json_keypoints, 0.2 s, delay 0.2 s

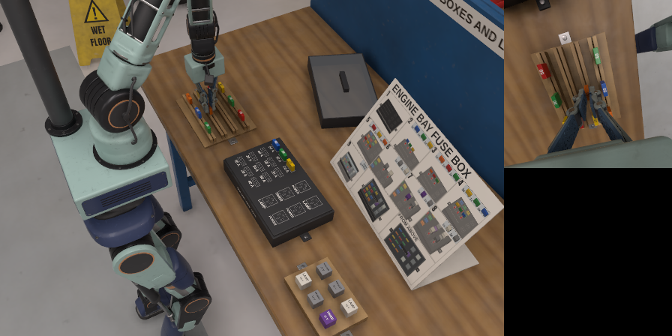R 319 198 51, 0 0 -100, -100 -1 0, 8. Base. Camera -72 -873 1156, 28 56 -78, 89 -45 -1
{"arm": {"points": [319.1, 197.8, 171.5, 333.2, 197.9, 51.5, 305.4, 197.7, 51.5]}, "base": [0.0, 0.0, 0.000]}

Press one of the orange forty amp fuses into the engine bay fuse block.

{"arm": {"points": [319.5, 195.4, 189.9, 329.9, 195.5, 69.9, 309.9, 195.4, 69.8]}, "base": [-0.1, -0.1, 0.000]}
